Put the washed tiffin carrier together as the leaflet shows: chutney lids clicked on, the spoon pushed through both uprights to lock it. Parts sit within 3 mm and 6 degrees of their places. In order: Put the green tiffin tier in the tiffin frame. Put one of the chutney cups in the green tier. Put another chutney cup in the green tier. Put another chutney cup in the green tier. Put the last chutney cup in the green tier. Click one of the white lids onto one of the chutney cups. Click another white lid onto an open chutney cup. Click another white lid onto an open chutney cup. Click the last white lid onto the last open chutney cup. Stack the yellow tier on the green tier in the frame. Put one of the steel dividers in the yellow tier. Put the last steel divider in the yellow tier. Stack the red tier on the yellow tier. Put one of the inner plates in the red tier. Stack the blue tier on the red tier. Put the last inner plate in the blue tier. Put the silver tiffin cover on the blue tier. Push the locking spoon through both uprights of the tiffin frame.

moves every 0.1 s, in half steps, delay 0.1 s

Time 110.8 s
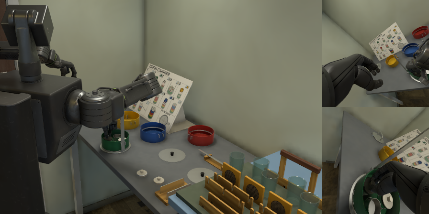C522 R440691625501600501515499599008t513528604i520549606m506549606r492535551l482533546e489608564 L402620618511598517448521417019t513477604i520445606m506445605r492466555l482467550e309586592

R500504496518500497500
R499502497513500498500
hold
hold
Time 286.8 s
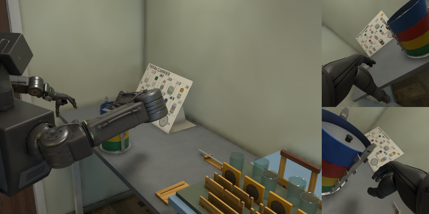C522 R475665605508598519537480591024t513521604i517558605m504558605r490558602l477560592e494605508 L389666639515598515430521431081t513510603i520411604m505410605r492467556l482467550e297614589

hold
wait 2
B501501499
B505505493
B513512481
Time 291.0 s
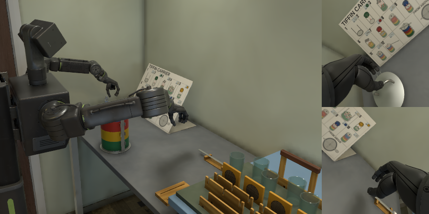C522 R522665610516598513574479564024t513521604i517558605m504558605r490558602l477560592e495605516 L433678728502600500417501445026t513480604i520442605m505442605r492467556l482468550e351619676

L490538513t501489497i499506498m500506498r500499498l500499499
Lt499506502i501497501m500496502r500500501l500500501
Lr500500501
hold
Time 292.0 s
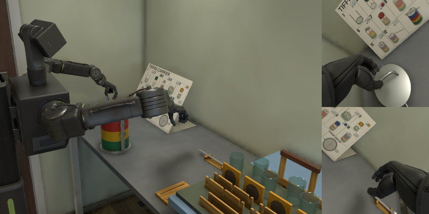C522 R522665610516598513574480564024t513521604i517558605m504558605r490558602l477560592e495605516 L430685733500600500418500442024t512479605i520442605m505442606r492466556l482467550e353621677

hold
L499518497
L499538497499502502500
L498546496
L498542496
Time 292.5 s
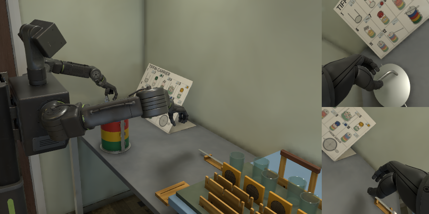C522 R522665610516598513574479564024t513521604i517558605m504558605r490558602l477560592e495605516 L430688733500600500418500443024t512479605i520442605m505442606r492466556l482467550e354621677

L498526496
hold
L499500497
hold
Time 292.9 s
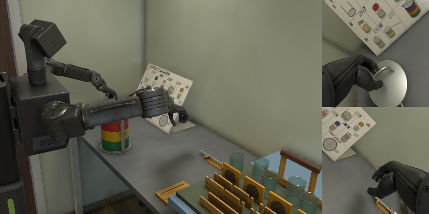C522 R522665610516598513574480564024t513521604i517558605m504558605r490558602l477560592e495605516 L430694733499600500418499443024t512479605i520442605m505442606r492466556l482467550e356623677

hold
Lt500494500i500505500m500506500
hold
Li500505500m500506500
Lt500495500i500505500m500506500
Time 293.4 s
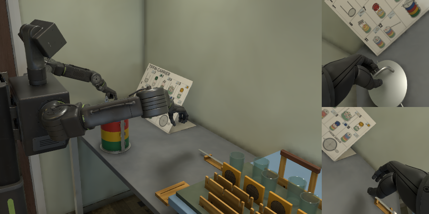C522 R522665610516598513574480564024t513521604i517558605m504558605r490558602l477560592e495605516 L430694733499600500418499443015t512474605i520446605m505447606r492466556l482467550e356623677

Lt500495500i500505500m500506500
Lt500495500i500505500m500506500
Lt500495500i500506500m500506500
Lt500495500i500505500m500505500
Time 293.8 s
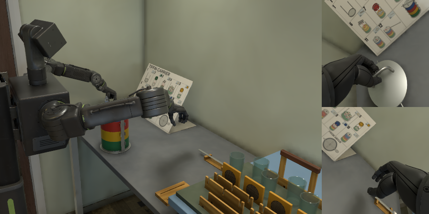C522 R522665610516598513574480564024t513521604i517558605m504558605r490558602l477560592e495605516 L430694733499600500418499443003t512469605i520452605m505454606r492466556l482467550e356623677

L501482491t500496500m500502499
L502454480t501495498i499502499m500502498r500500499
L506428462501508498500t502488494i498505497m500505496r500500498l501500498
L510418439500522500500t503483492i497508496m500509495r500500497
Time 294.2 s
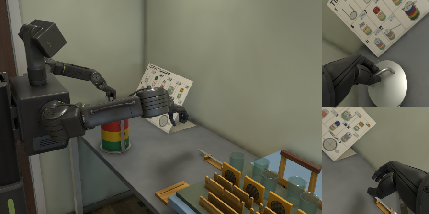C522 R522666610515598513574480564024t513521604i517558605m504558605r490558602l477560592e495605516 L430690732499600500418499443000t512466605i520454606m505456605r492466555l482467550e355622677

L513418417500532500500t502485493
L515418402498538499500r500500498l501500498
L515416393498540499500t501487494r500500498
L516412392497540501500r500500498l500500498
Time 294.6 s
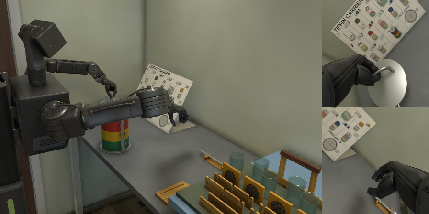C522 R522665610515598513574480564024t513521604i517558605m504558605r490558602l477560592e495605516 L433676718500600500409500459000t514463603i519456605m507458604r492466553l483467547e347621675

L516412392499540502500r500500498l500500498
L517412390499540502500r500500498
L517412390498540499500r500500498l500500498
L517412390498540499500r500500498l500499498
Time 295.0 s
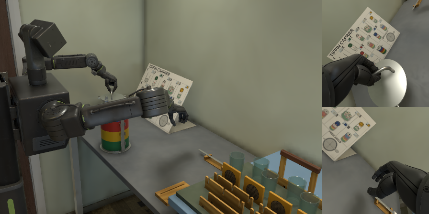C522 R522665610515598513574480564024t513521604i517558605m504558605r490558602l477560592e495605516 L436661700500600501402500482000t514463603i519456605m507458604r492467550l482467545e342620674

L517412390497540501500r500499498
L517412390497540501500
L517412390497540501500l500499499
L517412390498540499500r500499499e535464507
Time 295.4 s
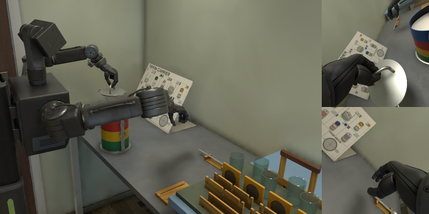C522 R522665610516598513574480564024t513521604i517558605m504558605r490558602l477560592e495605516 L439646681500600500400500505000t514463603i519456605m507458604r492466548l482466544e343618674

L517416390500540500500e535458507
L516418392500542500500l500499500
L515430398497544501500r499499499
L515446407497546501500
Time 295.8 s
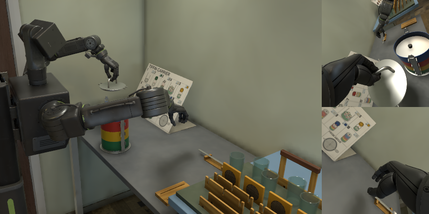C522 R522665610516598513574480564024t513521604i517558605m504558605r490558602l477560592e495605516 L442632663500600501404500529000t514463603i519456605m507458604r492465547l482465543e349611675

L517462403497544501500
L518476388497538501500r500499500
L519496375497534501500e556466500
L521516369498534499500
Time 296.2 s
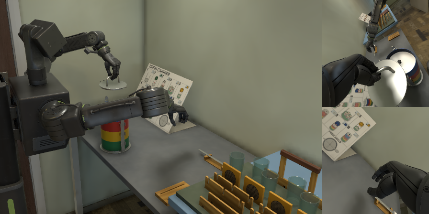C522 R522666610516598513574480564024t513521604i517558605m504558605r490558602l477560592e495605516 L445626646500600500414500552000t514462603i519456605m507458604r491464547l482465543e357606676

L517530383498532499500
L513534406498528499500
L507528440498518499500
L503516467498510499500
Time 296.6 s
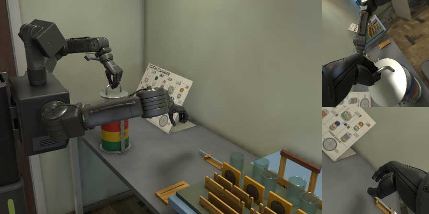C522 R522666610516598513574480564024t513521604i517558605m504558605r490558602l477560592e495605516 L448631627500600500425500566000t514462603i519456605m507458604r491464547l482465543e366602676

hold
hold
hold
hold
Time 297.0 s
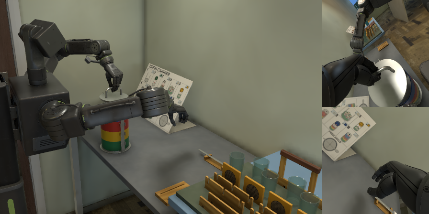C522 R522665610516598513574479564024t513521604i517558605m504558605r490558602l477560592e495605516 L449632624500600500427500568000t514462603i519456605m507458604r491464547l482465543e369602676

hold
hold
L498498499
hold
hold
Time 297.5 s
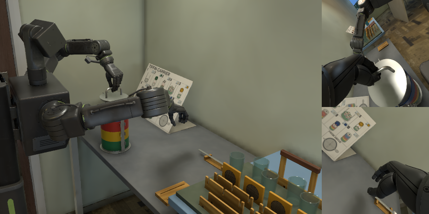C522 R522665610516598513574480564024t513521604i517558605m504558605r490558602l477560592e495605516 L449632625500600499427500568000t514462603i519456605m507458604r491464547l482465543e368602676

hold
L498504496500504500500
L498508496500510500500
L497510498500512500500
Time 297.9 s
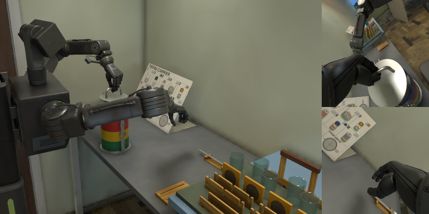C522 R522665610516598513574480564024t513521604i517558605m504558605r490558602l477560592e495605516 L449633624500600499428500569000t514462603i519456605m507458604r491464547l482465543e368602676

L498510499500510500500
L498514499
L499520497
L498524496
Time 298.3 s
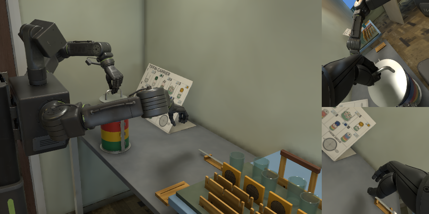C522 R522666610516598513574480564024t513521604i517558605m504558605r490558602l477560592e495605516 L448636625500600499432501573000t514462603i519456605m507458604r491464547l482465543e369603676

L498526496
L497524498
L498522499e500502500
L498518499
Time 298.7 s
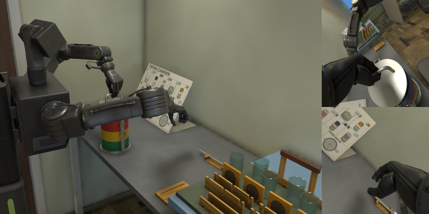C522 R522665610516598513574480564024t513521604i517558605m504558605r490558602l477560592e495605516 L448640625500600499432500573000t514462603i519456605m507458604r491464547l482465543e369605677

L499514497
L499512497
L499510497
L498508499
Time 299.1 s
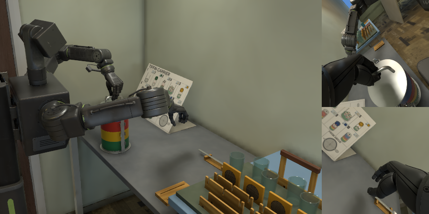C522 R522665610516598513574479564024t513521604i517558605m504558605r490558602l477560592e495605516 L448643624500600499432500573000t514462603i519456605m507458604r491464547l482465543e368605677

L498504499
Lm498506497
hold
hold
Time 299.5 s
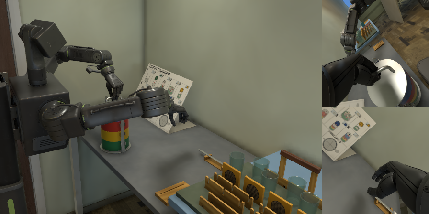C522 R522666610516598513574480564024t513521604i517558605m504558605r490558602l477560592e495605516 L448644625500600499431501573000t514462603i519456605m506459604r491464547l482465543e368606677

hold
Rt500496501i500505501m500497499r500499500
Rt500487502i499515502m500486489r500490494l501495499
Rt500476501i497525500m501479472r501478480l504480490
Rt500473498i496525497m501484467r502477462l506473474
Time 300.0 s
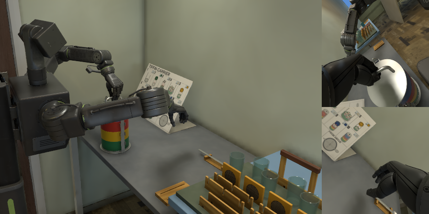C522 R522665610516598513574480564032t512514606i517567607m503549599r490552599l478557591e495605516 L448644625500600499431501573000t513462603i519456605m505459604r491464547l482465543e368606677

Rt500480497i496517497m501493470r501486464l504480465
Rm501499484r500497476l502492470
Rr501500491l500499485
Ri500501500m500499497 Lm499505497
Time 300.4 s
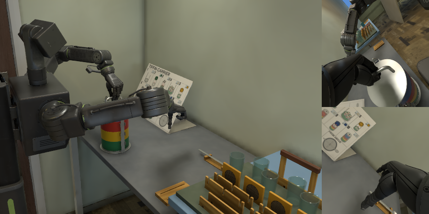C522 R522665610516598513574479564060t512490604i513588604m505537564r491533560l482532555e495605516 L448644625500600499431501573000t513462603i519456605m505459604r491464547l482465543e368606677

Rr501500498l500500498
Rt500502501i500492502m500500499r500501497l500501497 Lt501491496i500505498m499504498
Rt500508501i500488497 Lt500497499i500502499m500501499
Rt500510498i500489496 Lt500501500i500499500m500499500
Rt500512494i500490488 Lt500502500m501498500
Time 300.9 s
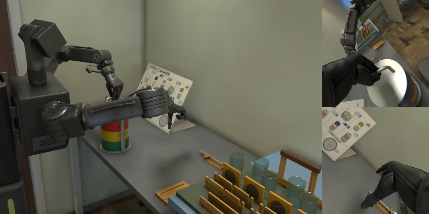C522 R522665610516598513574480564055t512491604i513581605m505537562r492534556l482533551e495605516 L448644625500600499431501573000t513462603i520456605m504459604r491464547l482465543e368606677

Ri500490489 Lt500502500i500498500m500498500
Rt501504495i501490492 Lt500508500i500493500m501491500r500502502l500501502
Ri501490496 Lt499512502i500490501m500487501r500501503
Rt499495490i501491499 Lt499512502r500502506l501502504
